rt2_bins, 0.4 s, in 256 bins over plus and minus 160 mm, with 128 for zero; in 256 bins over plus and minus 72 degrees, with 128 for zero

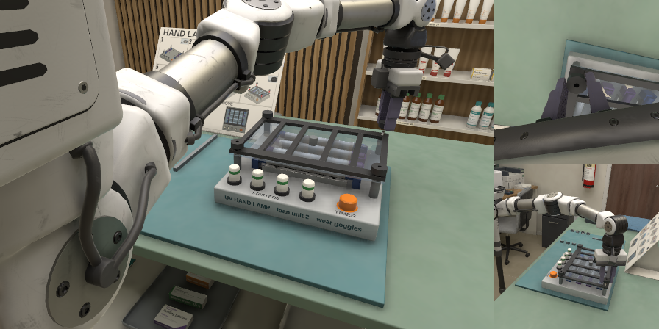R 893 -219 129, 0 0 -100, -91 -41 0, 27. Base. Camera 145 -184 394, 82 32 -48, 36 -93 1

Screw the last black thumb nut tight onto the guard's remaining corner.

0 129 128 126 128 128 128 208 128 128 128
